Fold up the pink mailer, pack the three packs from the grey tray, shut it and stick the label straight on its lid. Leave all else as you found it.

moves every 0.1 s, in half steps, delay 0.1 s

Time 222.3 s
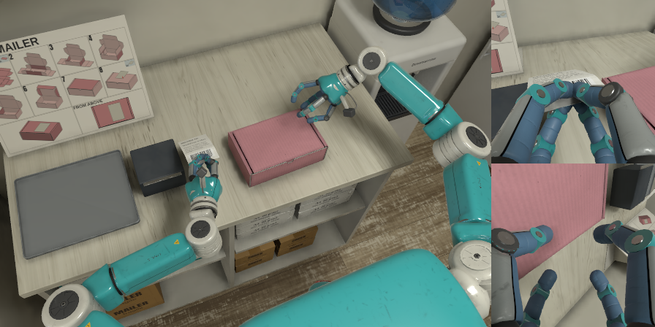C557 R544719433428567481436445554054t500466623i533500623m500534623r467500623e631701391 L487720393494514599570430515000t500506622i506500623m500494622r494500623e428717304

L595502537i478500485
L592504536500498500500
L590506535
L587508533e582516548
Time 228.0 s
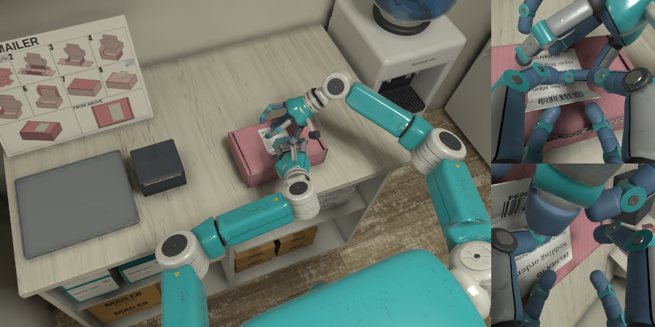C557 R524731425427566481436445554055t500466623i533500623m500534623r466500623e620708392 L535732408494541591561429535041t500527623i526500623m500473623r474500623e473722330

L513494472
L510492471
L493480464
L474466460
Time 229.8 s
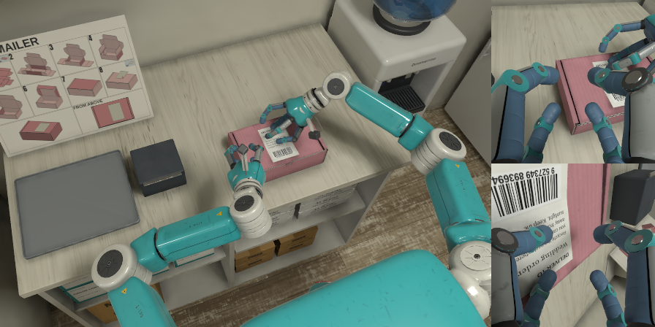C557 R524731425427566481436445554054t500466623i533500623m500534623r466500623e620708392 L506714390494541591561429536041t500527623i526500623m500473623r474500623e444715321

L501500502
hold
hold
hold
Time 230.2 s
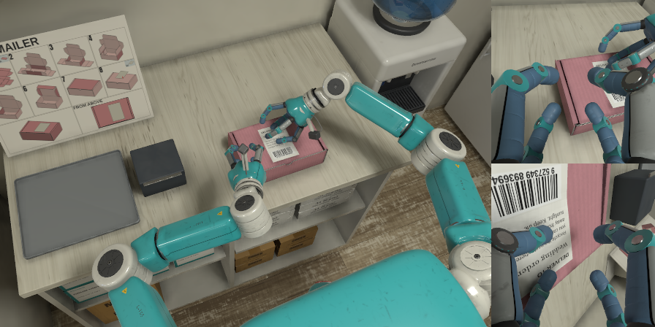C557 R524731425427566481436445554054t500466623i533500623m500534623r466500623e620708392 L506714391494541591561429536041t500527623i526500623m500473623r474500623e444715321

R503492501
R503480497502500499500t500495501
R508478476503502501500
R513486455503506501500t500503500
R512500463t500504499
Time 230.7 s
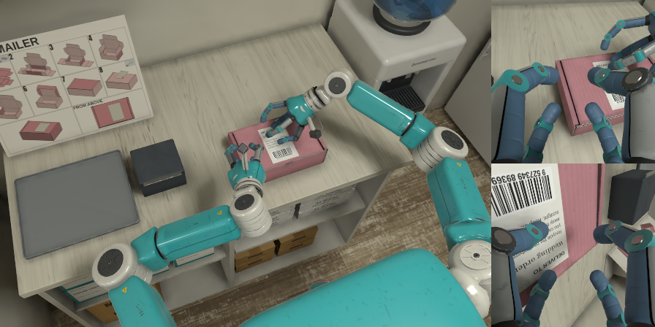C557 R525729422427567483437445554059t500462624i533500623m500534623r466500623e625708391 L506714391494541591561429536041t500527623i526500623m500473623r474500623e444715321

R506512487t500504499
R499518498e504504499
R499518498
R502508499
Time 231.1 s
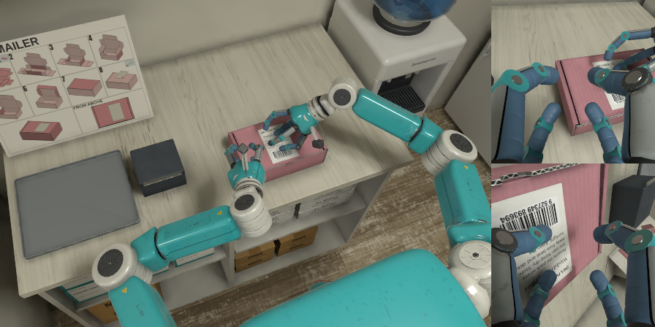C557 R526732419427566484438445555054t500467623i533500623m500534623r466500623e627709391 L506714391494541591561429536041t500527623i526500623m500473623r474500623e444715321

R502506499
hold
R500504500t500498501
R500490500
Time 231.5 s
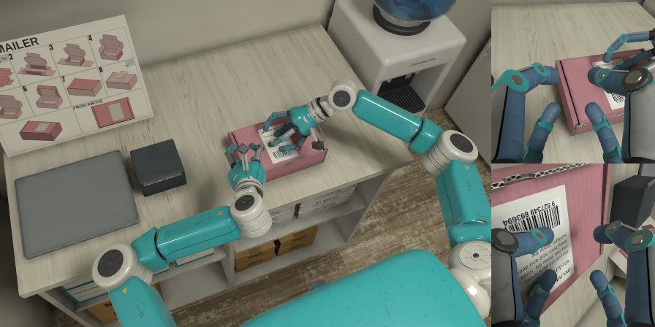C557 R526732419427566484438444555053t500468622i533500623m500534623r467500623e627709391 L506714391494541591561429536041t500527623i526500623m500473623r474500623e444715321

R503478497t500497501
R509476479
R516486462t500499500
R512502470t500501500
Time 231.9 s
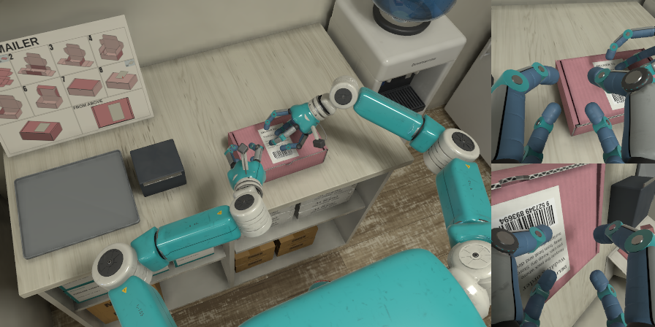C557 R527729416427567484437445555055t500465623i533500623m500534623r466500623e630708390 L506714391494541591561429536041t500527623i526500623m500473623r474500623e444715321

R504514488
R499518498
R499516498
R501510497 L501496497
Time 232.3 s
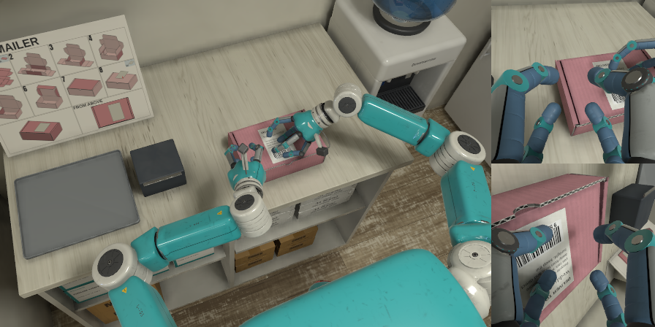C557 R528732413427566484437445555054t500467623i533500623m500534623r466500623e631709390 L506714391494541591561429536041t500527623i526500623m500473623r474500623e444715321

hold
Rt500497500
R500502500
R500488500
R500470500t500496501r498500501
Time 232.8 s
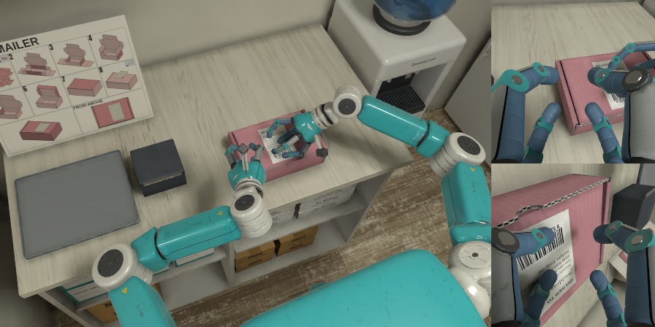C557 R528732413427567484437445555053t500468622i533500623m500534623r467500623e631709390 L506714391494541591561429536041t500527623i526500623m500473623r474500623e444715321

R501450497t500498501
R501446497t500501500
R502464499r501500500
hold
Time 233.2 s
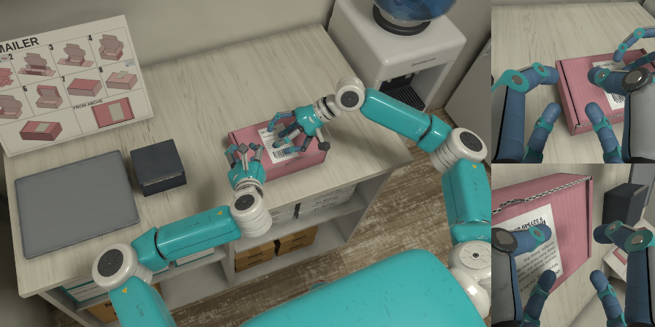C557 R528723413427566484437445555055t500465623i533500623m500534623r466500624e631705391 L506714391494541591561429536041t500527623i526500623m500473623r474500623e444715321

hold
R499498498
R504494500t500496500i505500500m500504500r496500500
R529480521t500487500i513500500m500513500r487500500
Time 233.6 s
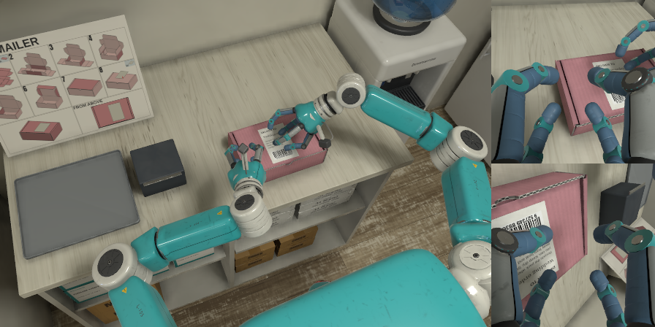C557 R529723414427567484437445555056t500466623i534500623m500535623r466500624e631705391 L506714391494541591561429536041t500527623i526500623m500473623r474500623e444715321

R557464543t500481500i519500500m500518500r481500500
R568458551t500485500m500515500e528474496
R569456553e523470498
R567456554
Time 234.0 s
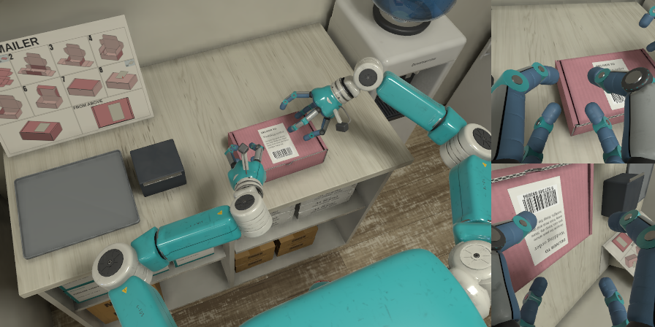C557 R542714424427566484438444555090t500448623i552500623m500551623r448500624e636700390 L506714391494541591561429536041t500527623i526500623m500473623r474500623e444715321

R563460549500502500500
R539474530
R514488508
hold
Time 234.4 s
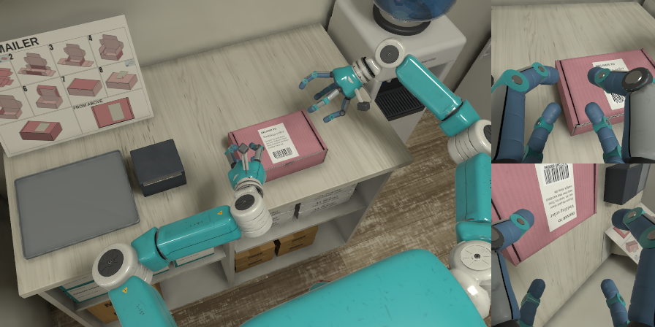C557 R551709432427566484438445556092t500447623i553500623m500552623r447500624e638697390 L506714391494541591561429536041t500527623i526500623m500473623r474500623e444715321

hold
hold
hold
hold
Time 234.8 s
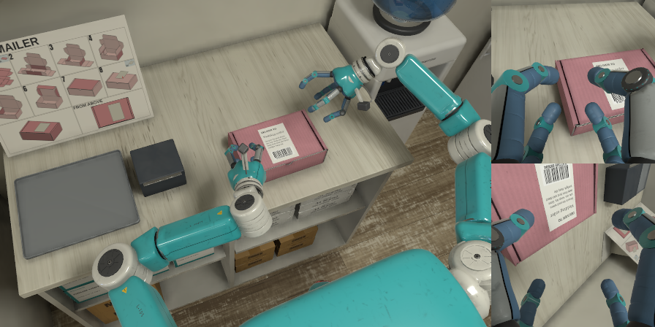C557 R551709431427566485438445555092t500447623i553500623m500552623r447500624e638697390 L506714391494541591561429536041t500527623i526500623m500473623r474500623e444715321

hold
hold
hold
hold
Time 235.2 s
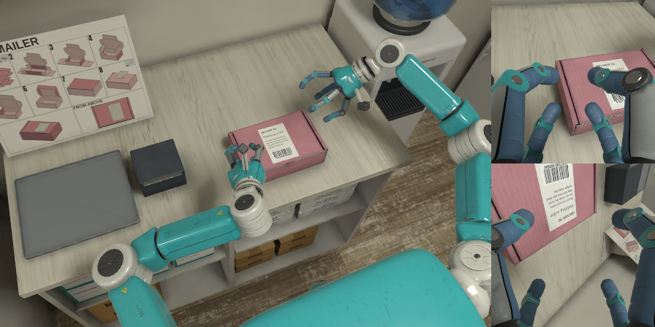C557 R551709431427566485438445556092t500447623i553500623m500552623r447500624e638697390 L506714391494541591561429536041t500527623i526500623m500473623r474500623e444715321

done
